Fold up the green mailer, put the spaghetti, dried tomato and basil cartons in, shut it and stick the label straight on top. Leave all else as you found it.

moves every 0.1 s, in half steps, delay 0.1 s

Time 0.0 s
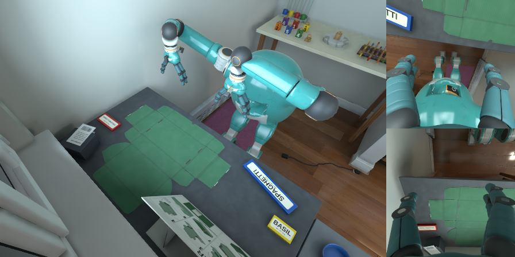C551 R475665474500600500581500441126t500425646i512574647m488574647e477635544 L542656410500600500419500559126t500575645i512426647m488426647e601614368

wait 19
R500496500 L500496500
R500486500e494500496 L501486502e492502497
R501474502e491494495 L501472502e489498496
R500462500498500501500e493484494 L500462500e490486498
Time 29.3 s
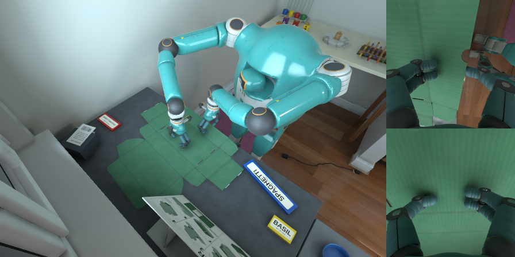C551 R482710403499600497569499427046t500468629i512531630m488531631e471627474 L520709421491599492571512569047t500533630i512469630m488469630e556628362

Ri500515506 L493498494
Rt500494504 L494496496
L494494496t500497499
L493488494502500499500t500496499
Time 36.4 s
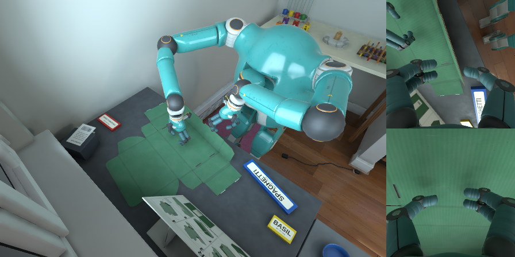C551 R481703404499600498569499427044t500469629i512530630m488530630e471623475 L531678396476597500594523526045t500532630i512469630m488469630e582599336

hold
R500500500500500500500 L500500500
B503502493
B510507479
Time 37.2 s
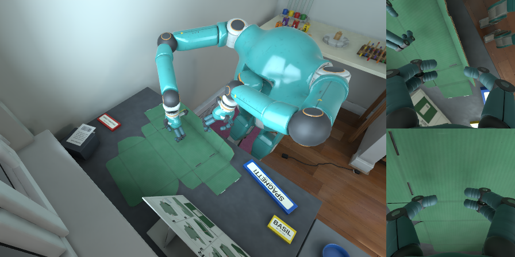C551 R476702406498600498562500422046t500468629i512531631m488531631e471622479 L523678394477597502596522519045t500532630i512469630m488469630e570598331

hold
hold
hold
hold
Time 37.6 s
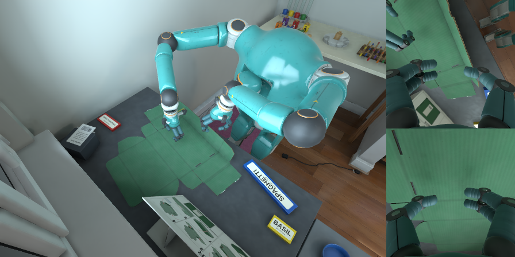C551 R475701408498600498561500421046t500468629i512531631m488531631e471622479 L523678395477597502596523517045t500532630i512469630m488469630e568598330

hold
hold
R512490521498528501500 L509510500500488496500
R521480543497554499500 L515522500500476491500
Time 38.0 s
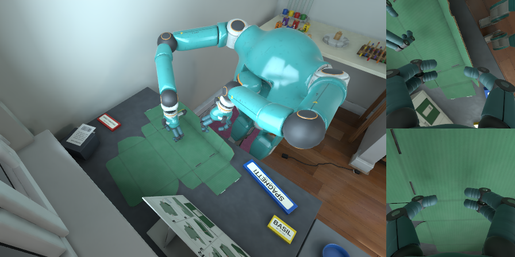C551 R475702407498600498561500421046t500468629i512531631m488531631e471622479 L522678394477597503596522518045t500532630i512469630m488469630e568599330

R529472555497564499500 L519528503500470491500
R530470559497566499500 L519528503500470491500
R533470560497568499500 L518528501500470491500
R533472560497566497500e502476558 L518528501500470489500
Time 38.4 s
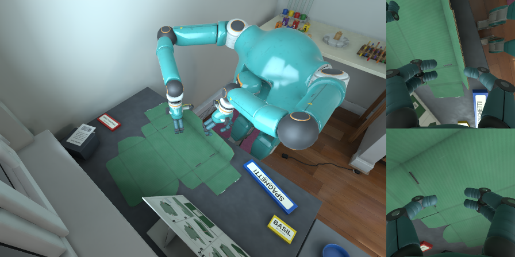C551 R480696418497600497522498403046t500468629i512531631m488531631e470619490 L526683395483598499592517536045t500532630i512469630m488469630e566602331

R534476562497566497500 L518528501500470489500
R531478561497566499500 L518526501500472491500
R530484559497566499500 L513524501499480494500
R529490555497566497500 L508524499500488496500
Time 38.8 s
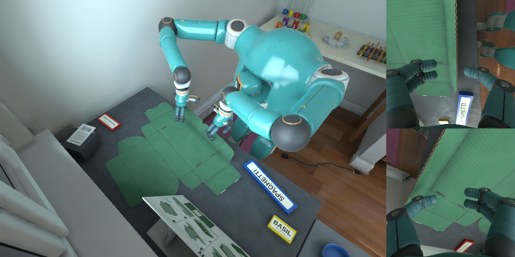C551 R487690431496600495474494404046t500468629i512531631m488531631e471615503 L530689395490599496583510556045t500532630i512469630m488469630e563606333

R525500550497566497500 L506524499501490497500
R521512543499564498500 L506524499501492497500
R516524530499550498500 L503522501499496498500e494508505
R509534520499534498500 L500520500
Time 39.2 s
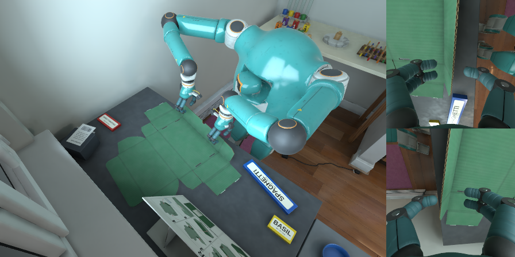C551 R493690442495600495432493427046t500468629i512531631m488531631e473614513 L532694394494600496578508562045t500532630i512469630m488469630e563610333

R502540510500518500500 L500520500
R502542504 L500520500
R500526500 L500512500
hold
